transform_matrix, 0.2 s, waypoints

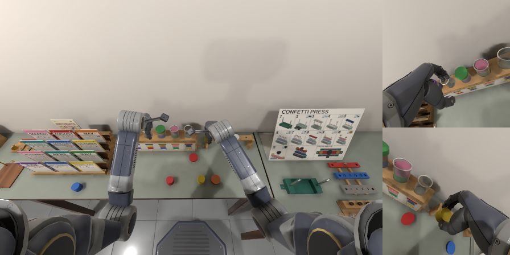R 520 -85 977, 0 -1 -100, 100 1 0, 31, tips 15 23 124, 24 68 126, 6 69 125, -10 41 57, -22 41 52. L 521 195 1027, 0 -1 -100, -98 -22 0, 50, tips 15 -14 124, 24 -79 125, 7 -79 125, -10 -40 64, -21 -39 59. Base. Head 0 52. Camera 108 0 1588, 61 0 -79, 0 -100 0
right matrix: -0.008 1.000 -0.002 0.520 1.000 0.008 -0.005 -0.085 -0.005 -0.002 -1.000 0.977; gripper: 0.031; thumb: 0.015 0.023 0.124; index: 0.024 0.068 0.126; middle: 0.006 0.069 0.125; ring: -0.010 0.041 0.057; little: -0.022 0.041 0.052
left matrix: 0.222 -0.975 0.001 0.521 -0.975 -0.222 -0.008 0.195 0.008 0.001 -1.000 1.027; gripper: 0.050; thumb: 0.015 -0.014 0.124; index: 0.024 -0.079 0.125; middle: 0.007 -0.079 0.125; ring: -0.010 -0.040 0.064; little: -0.021 -0.039 0.059
base: 0.000 0.000 0.000
head: 0.001 0.908

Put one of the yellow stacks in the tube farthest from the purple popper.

right matrix: -0.009 1.000 -0.002 0.538 1.000 0.009 -0.002 -0.043 -0.002 -0.002 -1.000 1.007; gripper: 0.016; thumb: 0.016 0.037 0.121; index: 0.023 0.060 0.124; middle: 0.006 0.063 0.123; little: -0.021 0.041 0.052
left matrix: 0.281 -0.960 0.000 0.497 -0.960 -0.281 0.000 0.244 0.000 0.000 -1.000 1.020; thumb: 0.015 -0.013 0.124; ring: -0.010 -0.040 0.066
head: 0.000 0.906
